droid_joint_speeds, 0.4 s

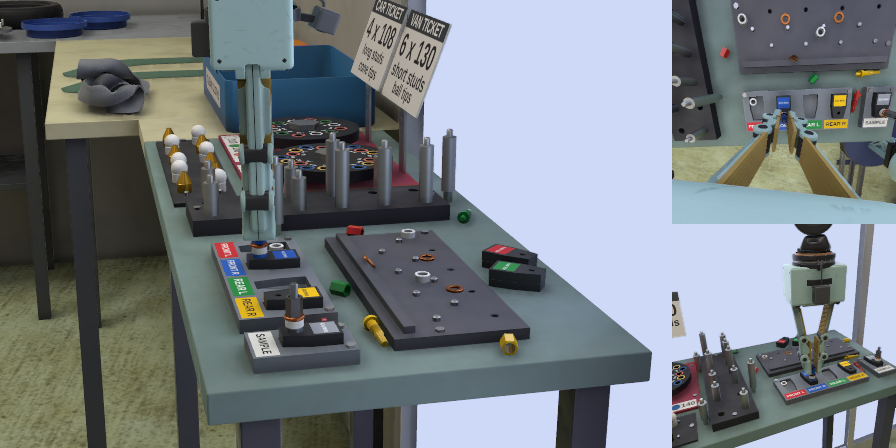R joints 30 38 100 0 41 -109, 709 -391 870, 0 -1 -100, -98 17 0, 13. Torso joints 18. Camera -410 -229 1208, 93 -20 -29, -21 -98 0

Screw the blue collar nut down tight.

[0.00, 0.00, -0.01, -0.01, 0.01, 1.57, 0.94, 0.000]
